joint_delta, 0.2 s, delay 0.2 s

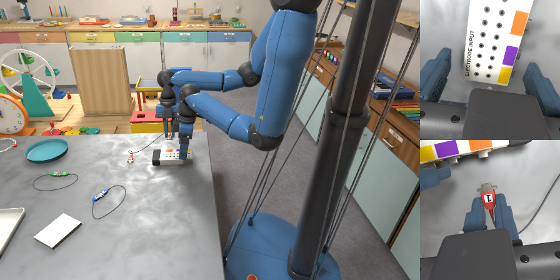R joints -20 19 74 14 -94 -91, 506 -4 55, -9 23 -97, 93 37 0, 16. L joints -27 -2 102 -6 -94 48, 418 72 52, 13 6 -99, 37 -93 0, 94. Torso joints 755. Base. Camera 48 919 681, 25 -80 -54, -95 -30 1

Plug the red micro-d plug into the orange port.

R485506433504564494484 L507501469505532497500 B500500500
